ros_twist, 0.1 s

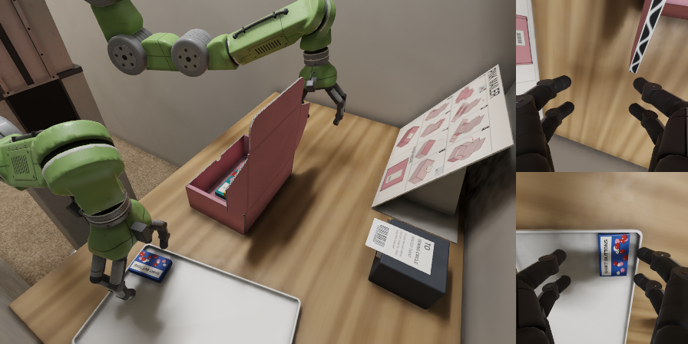R 468 -166 857, 0 0 -100, -21 98 0, 83, tips 18 -50 147, 18 49 147, -18 49 147, -18 -50 146. L 600 377 933, 24 4 -97, -96 -15 -25, 73, tips 18 44 146, 18 -45 146, -18 -44 147, -18 44 146. Base. Camera 771 -270 1318, -36 64 -68, 86 51 3

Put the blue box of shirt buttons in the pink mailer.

right_twist: {linear: {x: -0.004, y: -0.005, z: -0.033}, angular: {x: 0.00, y: 0.00, z: 0.00}}
right_gripper: {position: 0.084}
right_thumb: {thumb_x: 0.000, thumb_y: 0.000, thumb_z: 0.000}
right_index: {index_x: 0.000, index_y: 0.000, index_z: 0.000}
right_middle: {middle_x: 0.000, middle_y: 0.000, middle_z: 0.000}
right_ring: {ring_x: 0.000, ring_y: 0.000, ring_z: 0.000}
left_twist: {linear: {x: 0.000, y: 0.000, z: 0.000}, angular: {x: 0.00, y: 0.00, z: 0.00}}
left_gripper: {position: 0.073}
left_thumb: {thumb_x: 0.000, thumb_y: 0.000, thumb_z: 0.000}
left_index: {index_x: 0.000, index_y: 0.000, index_z: 0.000}
left_middle: {middle_x: 0.000, middle_y: 0.000, middle_z: 0.000}
left_ring: {ring_x: 0.000, ring_y: 0.000, ring_z: 0.000}
cmd_vel: {linear: {x: 0.000, y: 0.000}, angular: {z: 0.00}}
